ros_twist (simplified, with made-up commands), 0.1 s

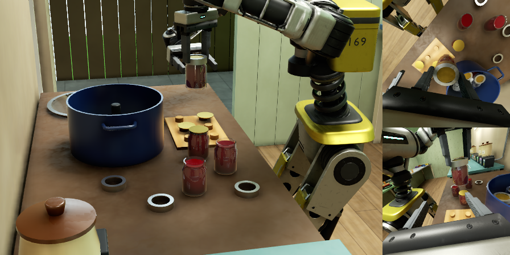R 311 -135 192, -33 93 -17, 94 33 0, 88. L 327 -7 260, 0 0 -100, 76 65 0, 57. Base. Camera 413 1402 637, -5 -92 -38, -100 5 0

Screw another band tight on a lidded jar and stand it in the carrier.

right_twist: {linear: {x: -0.073, y: -0.243, z: 0.004}, angular: {x: 0.00, y: 0.00, z: 0.00}}
right_gripper: {position: 0.088}
left_twist: {linear: {x: 0.176, y: -0.050, z: 0.008}, angular: {x: 0.00, y: 0.03, z: 1.82}}
left_gripper: {position: 0.052}
cmd_vel: {linear: {x: 0.000, y: 0.000}, angular: {z: 0.00}}
